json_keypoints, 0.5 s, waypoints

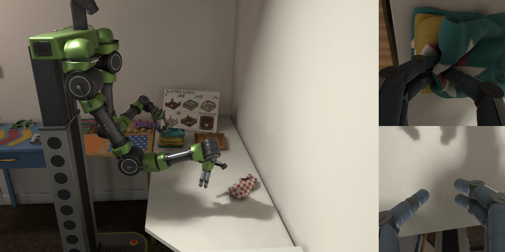R 560 -175 110, -15 10 -98, -26 -96 -6, 33, tips 0 -26 146, 12 25 147, -12 25 147. L 351 481 94, 26 0 -97, 97 -1 26, 0, tips 0 5 141, 12 -9 145, -12 -8 144. Base. Camera 427 -1431 914, 5 92 -38, 100 -5 0
{"right": {"points": [578.2, -187.4, 228.1, 566.7, -149.5, 111.7, 552.8, -201.0, 108.6], "thumb": [0.0, -25.9, 145.7], "index": [11.5, 24.6, 146.9], "middle": [-11.5, 24.6, 146.9]}, "left": {"points": [319.7, 481.1, 210.2, 360.7, 481.0, 97.0, 341.4, 481.2, 91.8], "thumb": [0.0, 5.3, 141.0], "index": [11.5, -9.5, 144.8], "middle": [-11.5, -7.5, 144.1]}, "base": [0.0, 0.0, 0.000]}

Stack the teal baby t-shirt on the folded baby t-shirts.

{"right": {"points": [578.3, -188.1, 228.0, 566.7, -150.3, 111.6, 552.9, -201.5, 108.4], "thumb": [0.0, -25.2, 145.6], "index": [11.5, 23.8, 146.8], "middle": [-11.5, 24.3, 146.8]}, "left": {"points": [311.1, 484.2, 208.5, 350.8, 483.6, 94.9, 331.5, 483.6, 89.9], "thumb": [0.0, -6.7, 135.0], "index": [11.5, 3.5, 138.8], "middle": [-11.5, 3.5, 139.1]}, "base": [0.0, 0.2, 0.000]}
